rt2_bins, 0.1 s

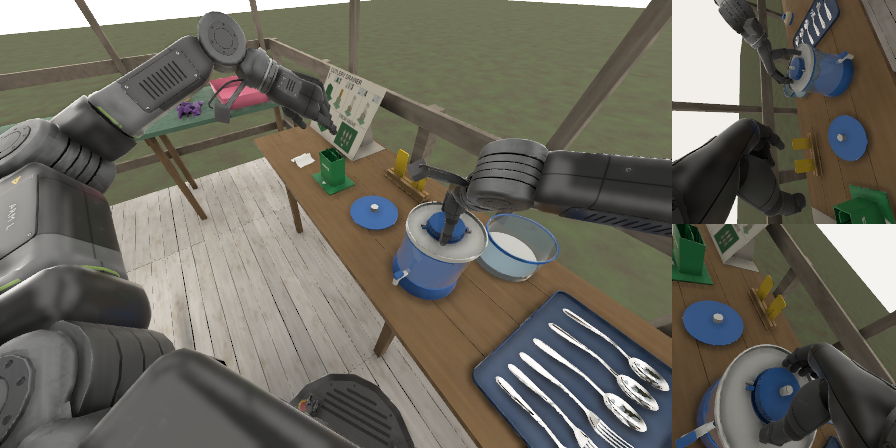R 490 -45 203, -1 -1 -100, 100 2 -1, 86, tips 15 -4 124, 21 97 126, 3 97 125, -13 97 122, -28 97 106. L 549 288 332, 61 -3 -80, 4 100 0, 45, tips 15 -6 125, 15 -87 126, 6 -44 74, -10 -41 65, -22 -39 60. Base. Head 24 45. Camera 98 35 573, 60 29 -75, 40 -91 -3

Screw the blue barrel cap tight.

0 127 127 128 127 129 165 27 128 128 128 128 128 128 128 128 128 128 128 128 128 128 128 128 128 128 128 128 128 137 128 128 128 128 128 128 128 128 128 128 128 128 128 128 128 128 128 128 128 128
